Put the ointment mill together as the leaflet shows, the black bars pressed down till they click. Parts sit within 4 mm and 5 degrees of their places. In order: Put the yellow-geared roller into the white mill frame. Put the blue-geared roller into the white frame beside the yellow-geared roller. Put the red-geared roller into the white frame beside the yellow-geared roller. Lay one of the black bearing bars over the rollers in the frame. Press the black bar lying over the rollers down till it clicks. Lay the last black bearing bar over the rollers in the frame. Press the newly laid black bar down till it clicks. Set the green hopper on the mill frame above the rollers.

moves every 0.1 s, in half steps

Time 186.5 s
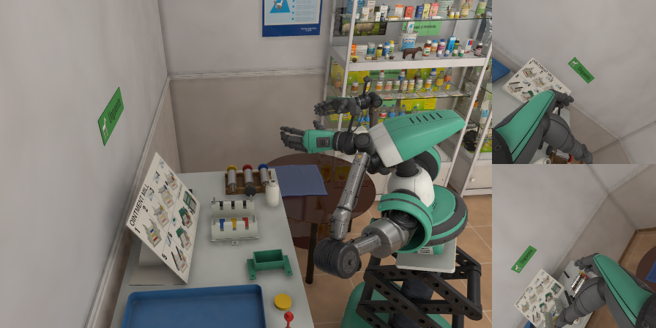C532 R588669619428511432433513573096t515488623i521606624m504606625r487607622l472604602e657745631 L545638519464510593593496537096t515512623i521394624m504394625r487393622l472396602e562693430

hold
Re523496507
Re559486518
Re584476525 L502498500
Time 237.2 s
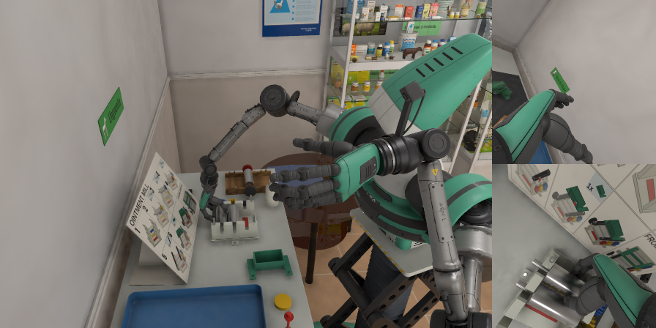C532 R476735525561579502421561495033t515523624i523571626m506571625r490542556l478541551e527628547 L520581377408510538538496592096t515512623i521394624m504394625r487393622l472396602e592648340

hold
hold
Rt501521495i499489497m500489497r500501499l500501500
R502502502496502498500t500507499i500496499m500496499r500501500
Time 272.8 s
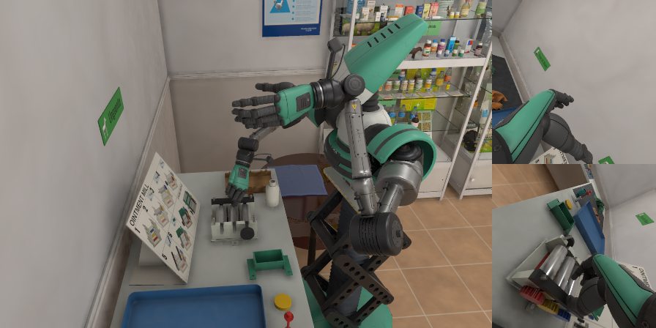C532 R489723533461592499506501400018t509523624i515570625m506544574r490540566l478539560e546679628 L504581445410510543543496590096t515512623i521394624m504394625r487393622l472396602e572648404

R490532501t517503501i500501500
R490512503t518503501
R492484501495498492500t518502500
R496454500t517502500
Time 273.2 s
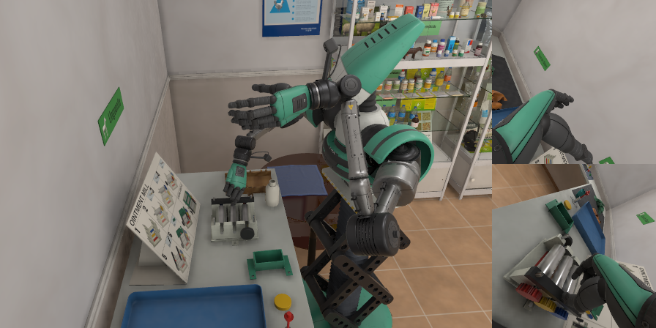C532 R487722533463593499507501400017t519525625i515571626m506544574r490540566l478539560e545679628 L502582444410510543543496590096t515512623i521394624m504394625r487393622l472396602e572648404

R503448512494500501500
R509470535493500507500t492498500
R511500553491500513500t487497500
R508518565491500515500
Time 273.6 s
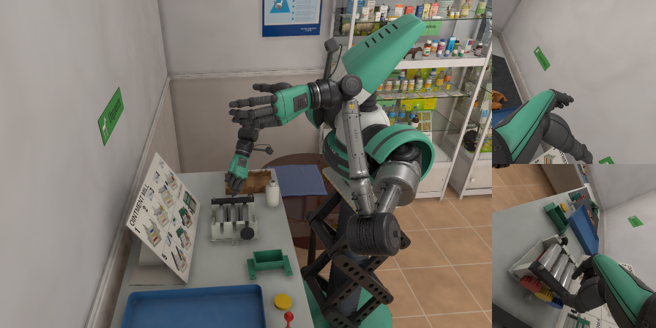C532 R489716540458591494507496400019t518524625i515571626m506544574r490540566l478539560e549669635 L503581444410510543543496590096t515512623i521394624m504394625r487393622l472396602e572648404

R507528572491500515500
R507534574492498517500t498500500
R508532563492498517500e489350507
R505526548493500513500e490412497 Le504498498
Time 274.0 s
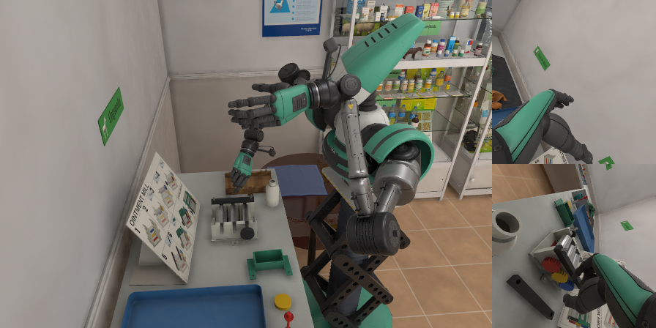C532 R490722554449585488508491401019t515523625i515571626m506544574r490540566l478539560e551640642 L502581445410510543543496590096t515512623i521394624m504394625r487393622l472396602e572648404

R499520534495502509500e506476501 Le504498496
R499522530497502506500
R500520524497500506500
R498530516 Le494502501
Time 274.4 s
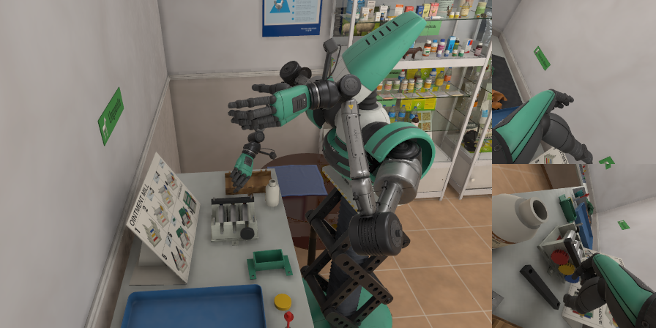C532 R489726559445582488507490401019t515523625i515571626m506544574r490540566l478539560e553638643 L502581445410510543543496590096t515512623i521394624m504394625r487393622l472396602e574648404

R495530509
R498530504
hold
hold
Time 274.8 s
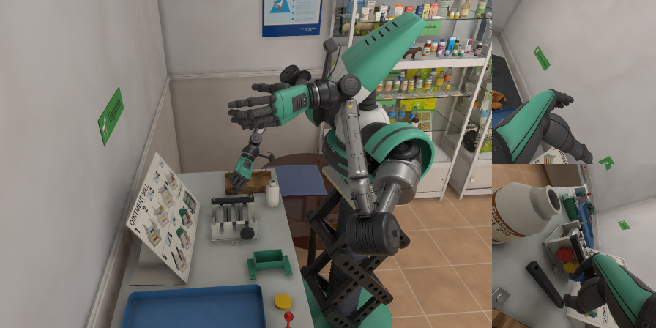C532 R488730560445582487508489401019t515523625i515571626m506544574r490540566l478539560e553642643 L502582444410510543543496590096t515512623i521394624m504394625r487393622l472396602e573648404

hold
hold
hold
hold
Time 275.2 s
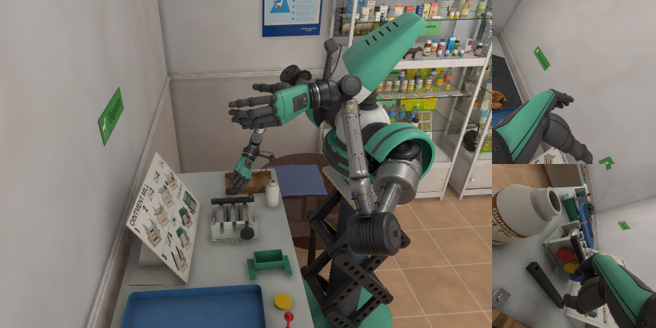C532 R489730560445582487508489401019t515523625i515571626m506544574r490540566l478539560e553642643 L503581445410510543543496590096t515512623i521394624m504394625r487393622l472396602e573648404

R496516498
R492532499500500502500
R488548497
R486552497
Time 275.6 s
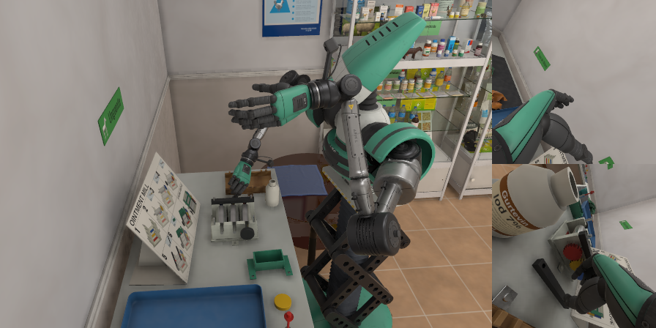C532 R487737559444582487508490401019t515523625i515571626m506544574r490540566l478539560e553648642 L503581445410510543543496590096t515512623i521394624m504394625r487393622l472396602e573648404

R488548497
R490540499
R492530499
R496522498
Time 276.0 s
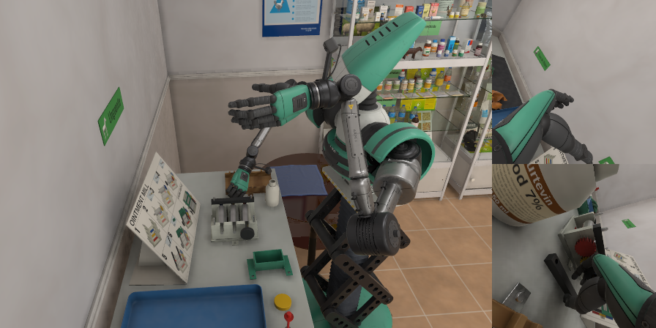C532 R485745559444582487508489401019t515523625i515571626m506544574r490540566l478539560e552657640 L503582445410510543543496590096t515512623i521394624m504394625r487393622l472396602e573648404

R498512498
hold
hold
hold
Rt501504500i500497500
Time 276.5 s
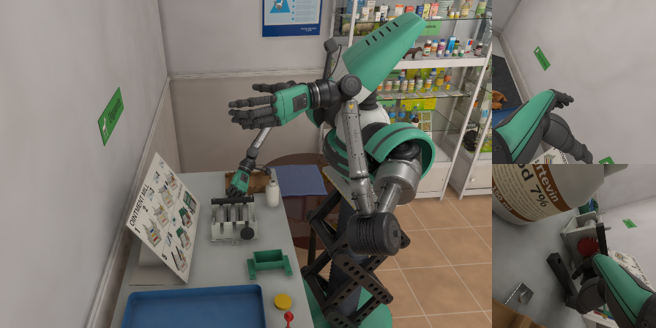C532 R485746559444582487508490401019t514524625i515571626m506544574r490540566l478539560e552659640 L503581445410510543543496590096t515512623i521394624m504394625r487393622l472396602e573648404

Rt501506500i500494500
Rt501507500
Rt501506500i500494500
R500500500t501505500i501494500
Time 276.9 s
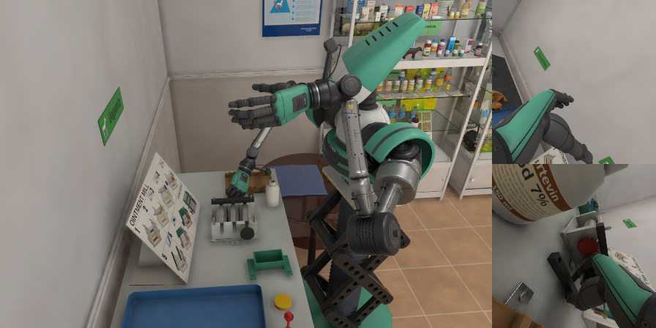C532 R485746559444582487508490401009t514530625i515565626m506544574r490540566l478539560e552659640 L503582445410510543543496590096t515512623i521394624m504394625r487393622l472396602e573648404

Rt501506500i501494500
Rt500504500i500498500
Rt501508497i501492497m500500499r500501499l500500499
Rt502515494i502484494m500500497r500500497l501500497
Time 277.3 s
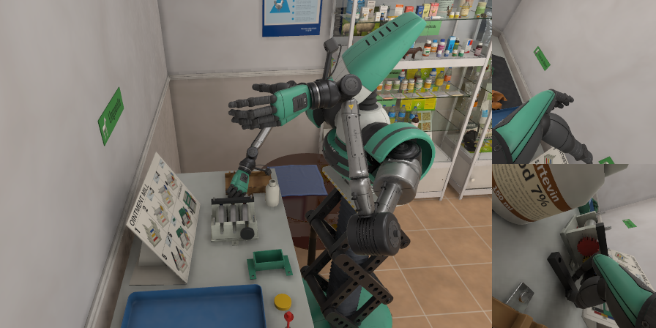C532 R485746559444582487508490401005t514533625i515562626m506544574r490540566l478539560e552659640 L503581445410510543543496590096t515512623i521394624m504394625r487393622l472396602e573648404

hold
Rt501509497i501491497m500500497r500500497l501501497
Rm500500497r500500497l501501497
Rm500500497r500500497
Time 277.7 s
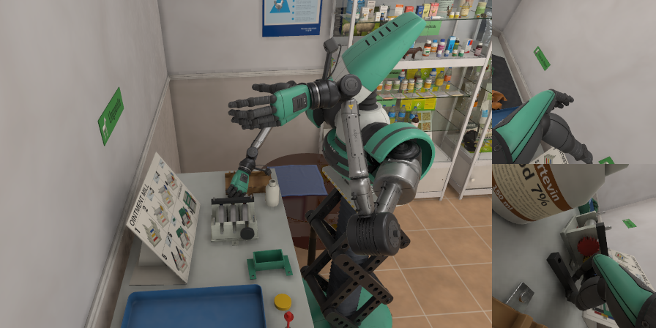C532 R485746559444582487508490401005t514532624i516561625m507544569r490540561l479540555e552659640 L503582445410510543543496590096t515512623i521394624m504394625r487393622l472396602e573648404

Ri501492498m500500497r500500497l500500498
hold
R500496500m500500497r500501497l500500498
R500476500
